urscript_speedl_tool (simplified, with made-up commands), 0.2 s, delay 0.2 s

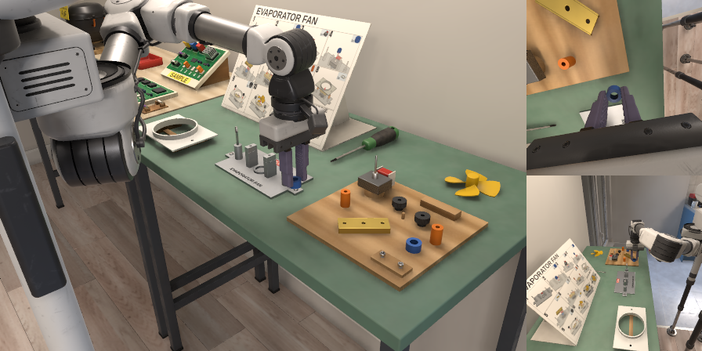R 33 419 750, 1 100 0, -79 0 -62, 22. Base. Camera 483, -3 48 88, 100 6 0

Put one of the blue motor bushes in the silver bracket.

speedl(in_tool([-0.193, -0.051, -0.103, 0.00, 0.00, 0.00]), a=5)
rq_move(226)
set_base([0.000, 0.000, 0.00])
